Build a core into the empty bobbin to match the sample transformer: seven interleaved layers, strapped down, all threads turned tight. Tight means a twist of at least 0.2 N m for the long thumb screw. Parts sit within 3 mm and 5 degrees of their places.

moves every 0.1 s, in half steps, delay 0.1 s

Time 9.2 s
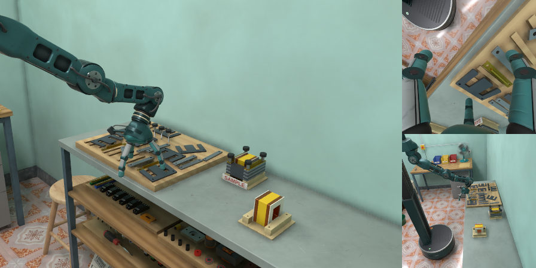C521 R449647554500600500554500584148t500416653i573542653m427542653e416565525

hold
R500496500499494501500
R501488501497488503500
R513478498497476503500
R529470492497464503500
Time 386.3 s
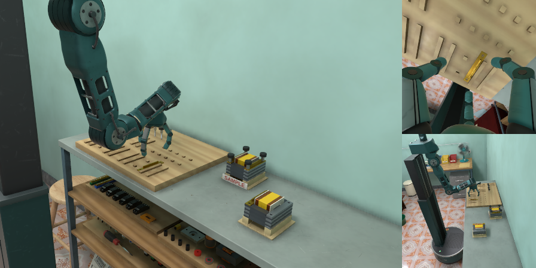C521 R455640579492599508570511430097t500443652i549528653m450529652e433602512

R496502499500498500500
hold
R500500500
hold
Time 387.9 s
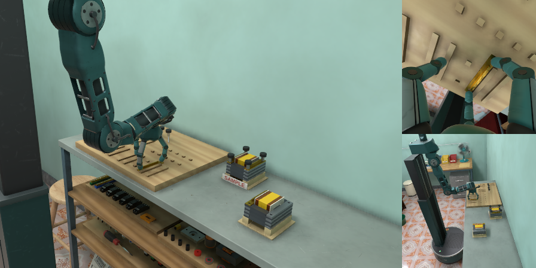C521 R453653579492599508571512431097t500443652i549528653m450529652e430603509

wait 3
R500502500i501501499
hold
hold
Rt500506500i495497500m505497500
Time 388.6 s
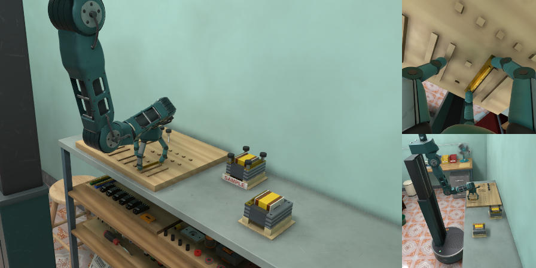C521 R453654579492599508571512431098t500443653i550529652m450529652e430603509

Rt500511500i490494500m510494500
Rt500503500i495497500m505497500
Rt500503500i495497500m506497500
Rt500503500i495497500m506497500
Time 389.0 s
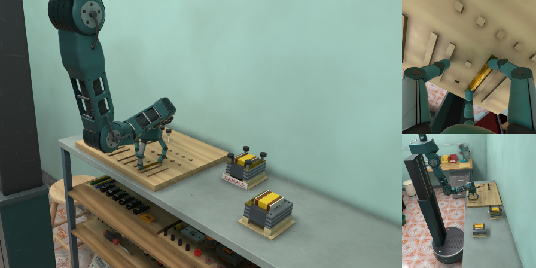C521 R453654579492599508571512431084t500450653i544525652m456525652e430603509

hold
hold
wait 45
R500498500
R500494500
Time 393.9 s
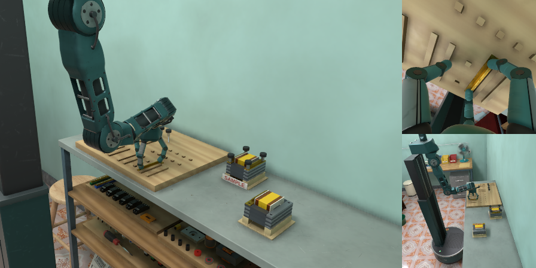C521 R453654579492599508571512431080t500453653i543525652m457525652e430603509

R500488500
R500484500
R500486500
R500490500
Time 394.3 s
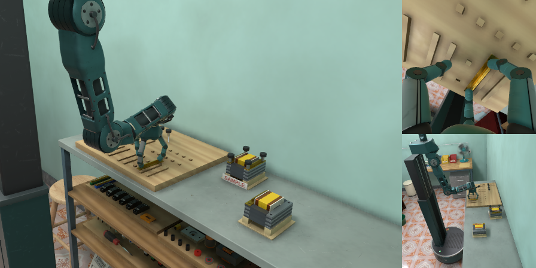C521 R452652579492599508571512431080t500453653i543525652m458524652e430603509

hold
R500498500
hold
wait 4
R500492500
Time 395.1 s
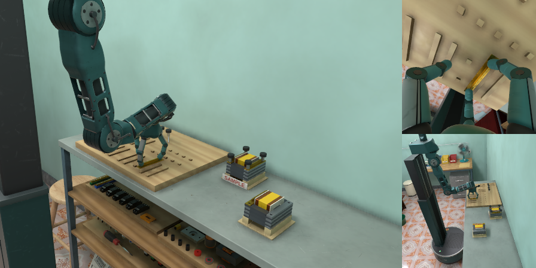C521 R453650579492599508571512431080t500453653i543525652m458524652e430603509

R503486503
R516476507506492497500
R536470511512484492500
R564468516519474482500
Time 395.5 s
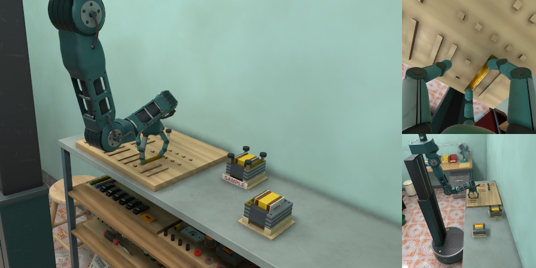C521 R455646580493599511574513434080t500453653i543525652m458524652e431603510

R590470518523464475500
R605470513524460468500
R613470504523460461500
R617470492518464454500
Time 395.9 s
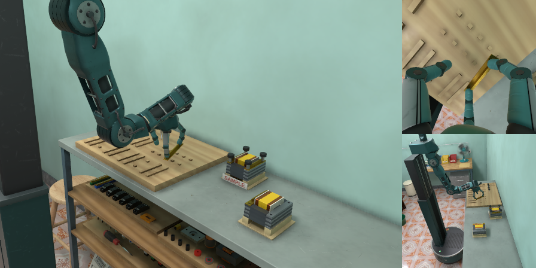C521 R475640584507596528590506457080t500453653i543525652m458524652e439600515

R615470479514466450500
R612470465508470450500
R607472455502476450500
R607476447495480449500
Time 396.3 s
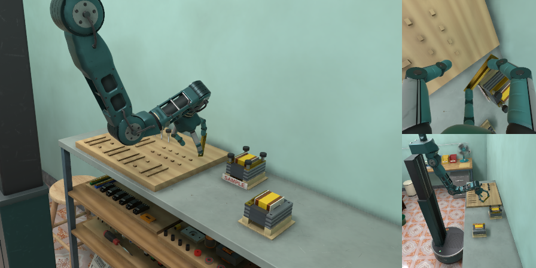C521 R500634578531586541595476479080t500453653i543525652m458524652e446598515

R605480440488484454500
R602486434482486458500
R601492430476488464500
R599496429471488473500
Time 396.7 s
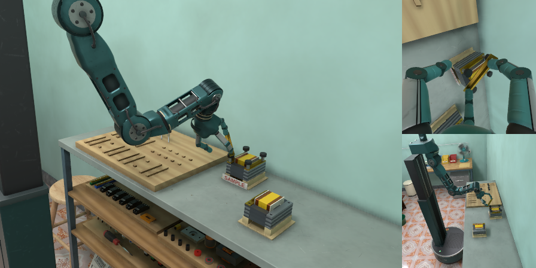C521 R523630565552576539584446494080t500453653i543525652m458524652e451597513

R599500426465488481500
R598504424460486490500
R596506420457484499500
R589504416454478506500t500503500i495497500m505497500
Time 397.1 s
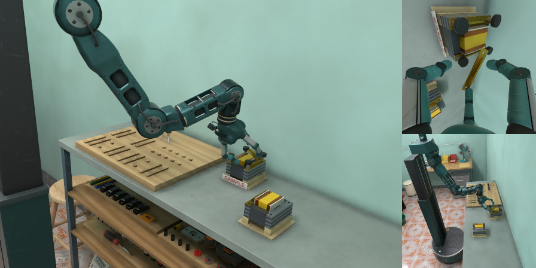C521 R544630549557578526576438518075t500453653i540523652m460523652e463592514

R582502409451470512500t500501500i500500501m499500500
R569498406450462516500i501501500
R556492405451454520500i502501500
R538488409454446523500
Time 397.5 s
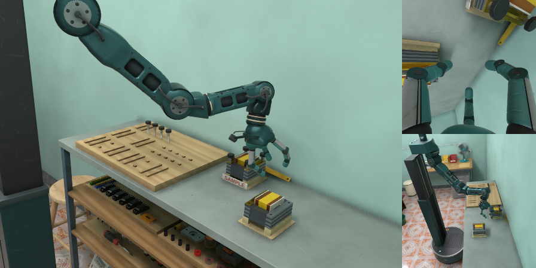C521 R560631529545589509572458555073t500455653i539522653m461522652e481577515

R522486414457440523500
R511488423461434521500
R505490433465432520500
R501496441472430518500
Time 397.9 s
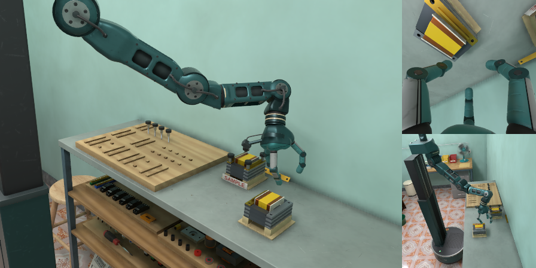C521 R565628510528596499542489590074t500454653i539523652m461523652e491565513

R497502445475428518500
R498508449478426515500
R501510452481424515500
R501514457484424515500
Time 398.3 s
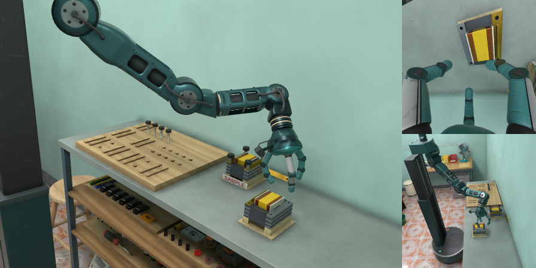C521 R564629498518598494489508599074t500454653i540523652m461523652e488571509

R501518460486426515500
R503520465488432513500
R505518469490442510500
R502516480495458506500
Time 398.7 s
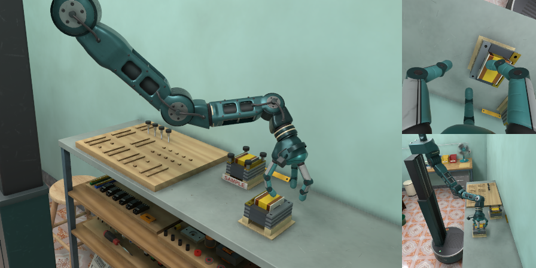C521 R565632490510599492440513579074t500454653i540523652m460523652e483577503

R502512489497474503500
hold
R501502499500498500500
hold
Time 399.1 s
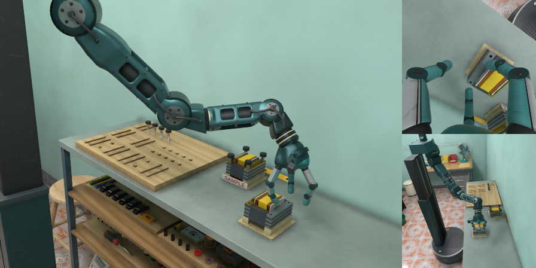C521 R565635488509599491428512568074t500454653i540523652m460523652e481579501

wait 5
R499500501
hold
R497500500
hold
hold
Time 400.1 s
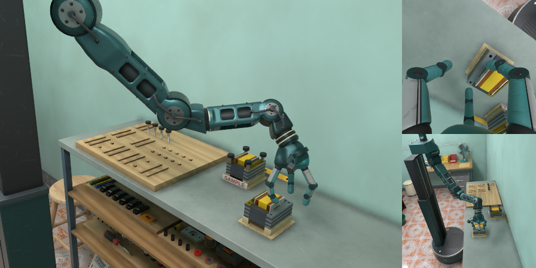C521 R565635488509599492428512568074t500454653i540523652m460523652e481580501

hold
R500488511500498500500t500494500i505503500m495503500
R499472524500494500500t500489500i510506500m490506500
R502448542499490501500t500484500i514508500m486508500
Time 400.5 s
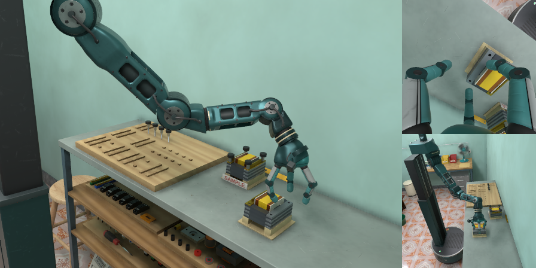C521 R565633489509599492427512567080t500451653i542524652m458524652e481580501

R501428558499488501500t500483500i515509500m485509500
R501410572500484500500t500482500i516509500m484509500
R500404579499482501500t500484500i515508500m485508500
R500402579499482501500
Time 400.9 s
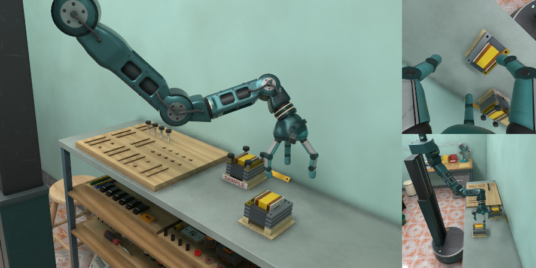C521 R565617502510599492421513560123t500430653i560535653m440535653e482578506

R501400581499484501500
R501400581499484501500
R501400581500482500500
R500402579501482501500
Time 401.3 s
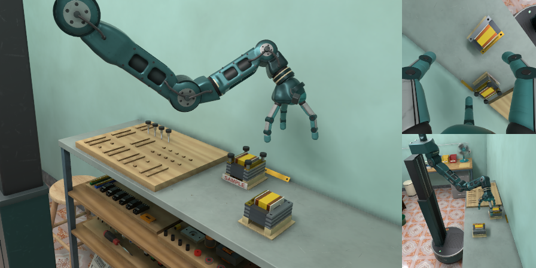C521 R565595520511599492414513549138t500422653i567539653m433539653e486571515

R500402579500484503500
R501400581499484501500
R501400581500482500500
R500400582500484500500
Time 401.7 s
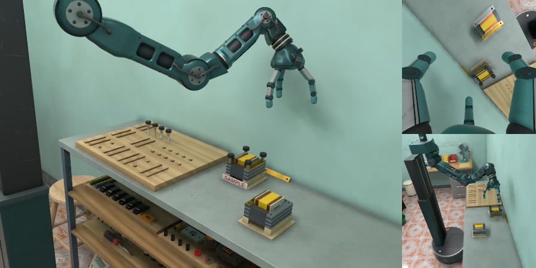C521 R565574537511599493408513537138t500422653i567539653m433539653e492558525

R500402579500484500500
R500408574500486500500
R500420565499488499500
R500440547499490499500
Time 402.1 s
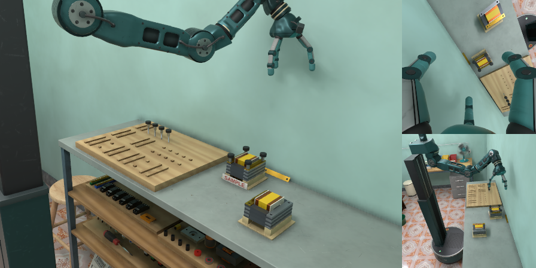C521 R565554553512599494405513527138t500422653i567539653m433539653e495540536

R500460530500494500500
R501482514
hold
hold
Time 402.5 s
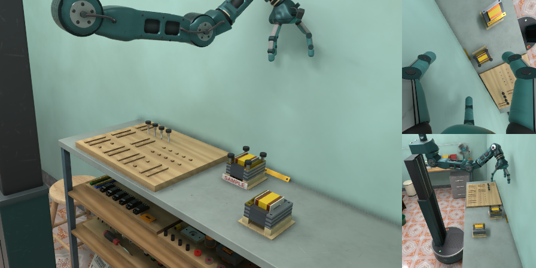C521 R565547559512599493404513523138t500422653i567539653m433539653e495530540

hold
hold
R500502500500498500500
R500510500e500512500
R500518500
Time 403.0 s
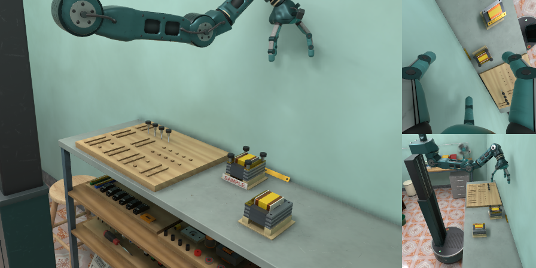C521 R565547559512599494404513523138t500422653i567539653m433539653e495530540

R500526500e500526500
R500532500e500532500
R500542500e500542500
R500544500e500544500
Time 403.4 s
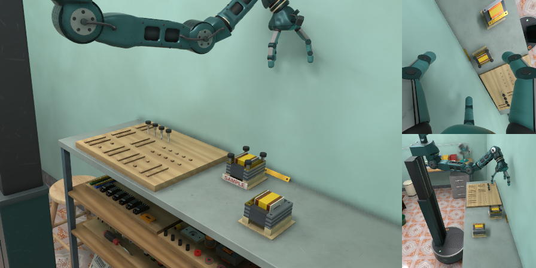C521 R565553559512599494403513523138t500422653i567539653m433539653e495536540

R500552500e500552500
R500552500e500552500
R500550500e500548500
R500544500e500544500
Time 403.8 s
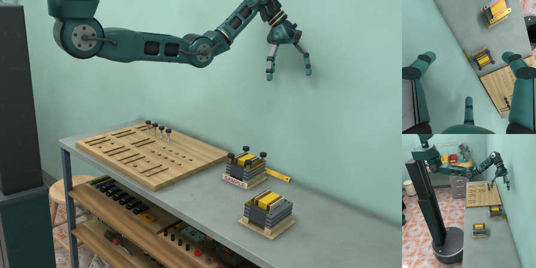C521 R565563559512599494403513523138t500422653i567539653m433539653e495546540

R500540500e500542500
R500544500e500546500
R500546500e500546500
R500546500e500546500
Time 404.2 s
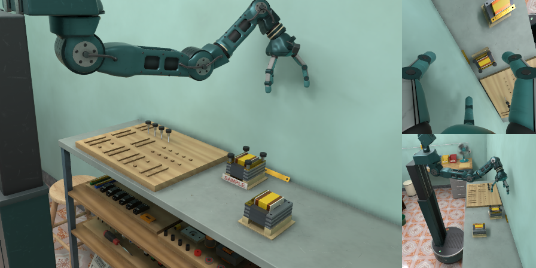C521 R565573559512599494403513523138t500422653i567539653m433539653e495556540

R500544500e500546500
R500546500e500546500
R500546500e500548500
R500548500e500548500
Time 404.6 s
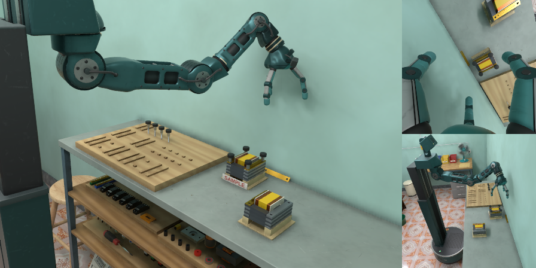C521 R566583559512599494403513523138t500422653i567539653m433539653e495566540

R500546500e500548500
R500546500e500548500
R499546499e500548500
R499546499e500548500
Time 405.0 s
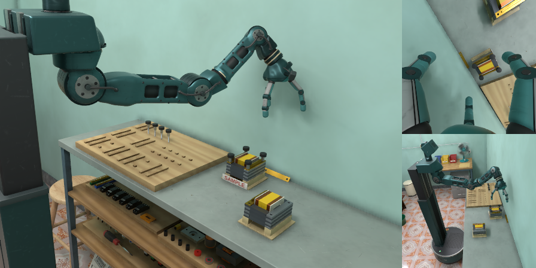C521 R566593559512599494403513523138t500422653i567539653m433539653e495576540

R500546500e500546500
R500546500e500544500
R500538500e500538500
R500538500e500538500
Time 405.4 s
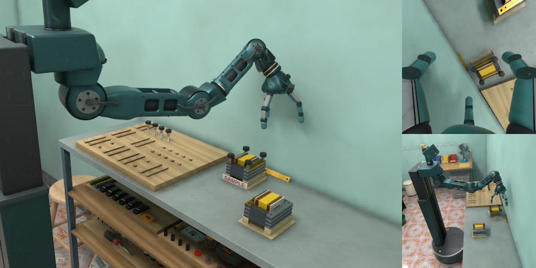C521 R565603559512599494403513523138t500422653i567539653m433539653e495586539

R500536500e500538500
R500542500e500542500
R500542500e500542500
R500540500e500540500
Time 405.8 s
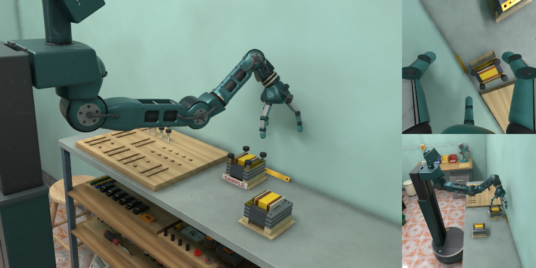C521 R565611559512599494403513523138t500422653i567539653m433539653e495594539

R500538500e500540500
R500544500e500544500
R500546500e500546500
R500546500e500546500
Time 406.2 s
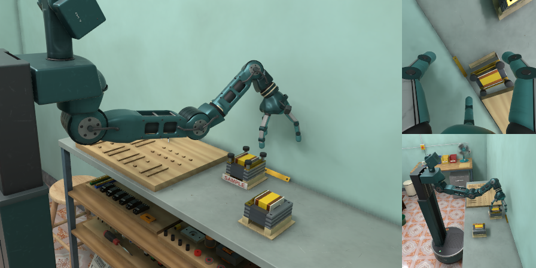C521 R565620559512599494403513523138t500422653i567539653m433539653e495603539

R500540500e500542500
R499532501e501536501
R499524501e499528501
R500518500
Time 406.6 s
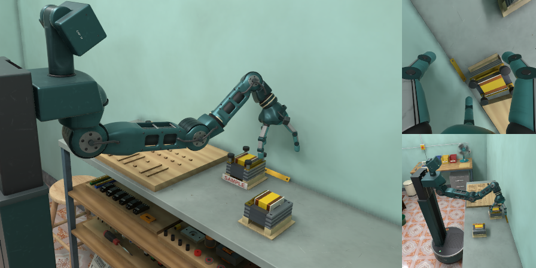C521 R566629559512599494403513523138t500422653i567539653m433539653e495612540

R500510500e500510500
hold
hold
R500500500
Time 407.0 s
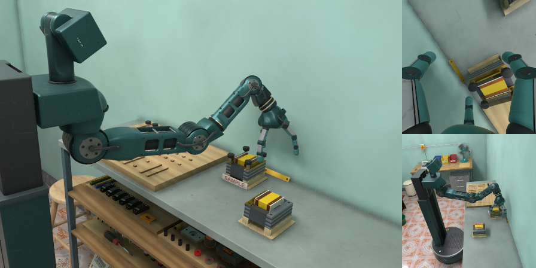C521 R565631559512599494403513523138t500422653i567539653m433539653e495614540

hold
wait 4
Ri511506496
Ri517510492
Ri517510491
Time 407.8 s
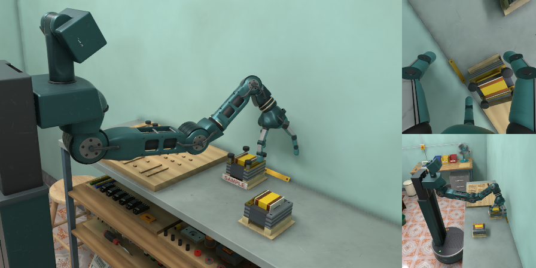C521 R565631559512599494403513523142t500422653i572542651m433539653e495614540

Ri517510490
Ri514508490
Ri512507491
Ri509505493
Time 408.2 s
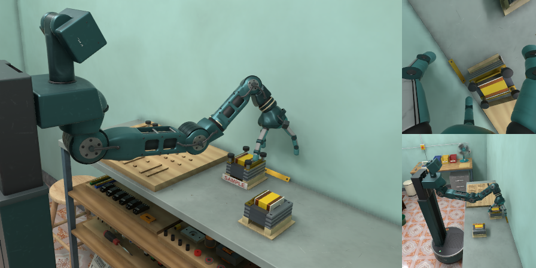C521 R565631559512599494403513523148t500422653i592553640m433539653e495614540

hold
hold
hold
R500506503
R502512507501500501500
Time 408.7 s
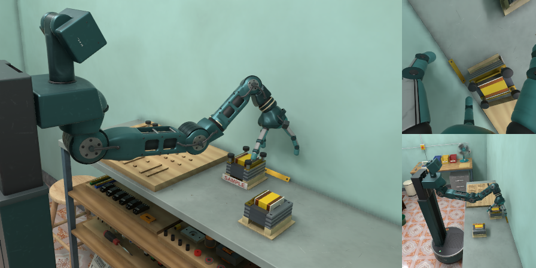C521 R565631559512599494403513523148t500422653i600558634m433539653e495614540

R505524513
R508534518503500503500
R509544522
R509546525503500503500
